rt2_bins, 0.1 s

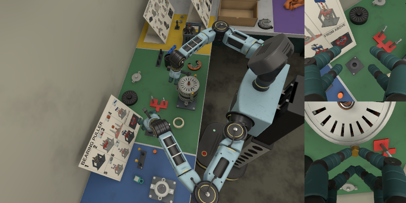R 487 -24 174, 9 1 -100, -12 99 0, 8, tips 18 -12 131, 19 12 130, -19 5 131, -19 -5 131. L 494 299 236, 61 -28 -74, -42 -91 0, 47, tips 19 32 131, 19 -32 131, -19 -32 131, -19 32 131. Base. Camera 168 585 1198, 32 -36 -88, -87 -48 -12

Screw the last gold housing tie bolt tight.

0 128 129 128 128 128 127 255 128 124 130 128 134 130 128 134 130 128 122 130 128 128 128 128 128 128 147 128 128 128 128 128 128 128 128 128 128 128 128 128 128 128
